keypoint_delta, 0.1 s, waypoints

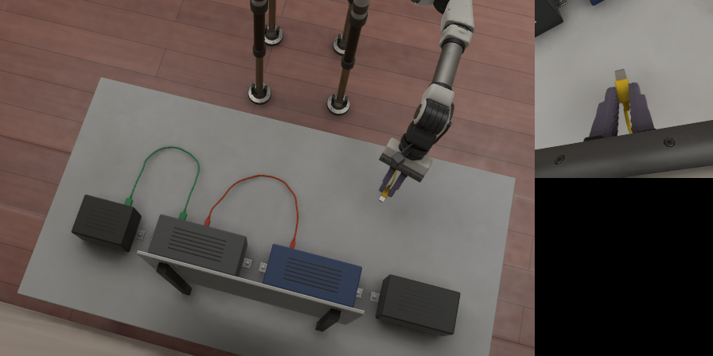R 289 1425 419, -33 79 -52, -86 -2 51, 14. Base. Camera 1509, -1 95 30, 100 1 0

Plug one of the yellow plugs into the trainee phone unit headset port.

R521520425507500500529500480 B500501500
